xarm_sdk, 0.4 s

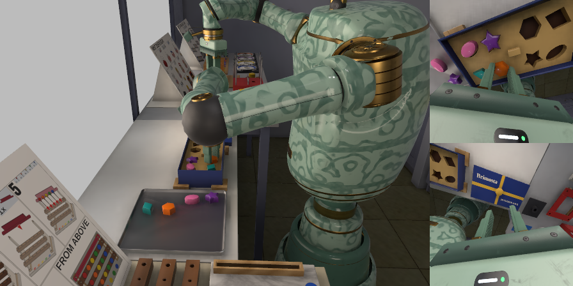R 380 -281 1072, 0 0 -100, 50 -87 0, 36. L 375 22 916, 0 0 -100, -53 -85 0, 28. Base. Camera 332 873 1367, 4 -90 -43, -100 -3 -1
right.set_servo_cartesian([379.9, -281.4, 1071.9, -180.0, -0.3, 29.7])
right.set_gripper_position(276)
left.set_servo_cartesian([375.2, 22.0, 916.4, -179.9, -0.2, -32.3])
left.set_gripper_position(219)
base.move(0.0, 0.0, 0.0)

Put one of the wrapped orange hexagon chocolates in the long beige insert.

right.set_servo_cartesian([379.9, -281.3, 1071.9, -180.0, -0.3, 29.7])
left.set_servo_cartesian([375.6, 21.9, 914.0, -180.0, -0.3, -32.3])
left.set_gripper_position(335)
base.move(-0.1, 0.0, 0.0)
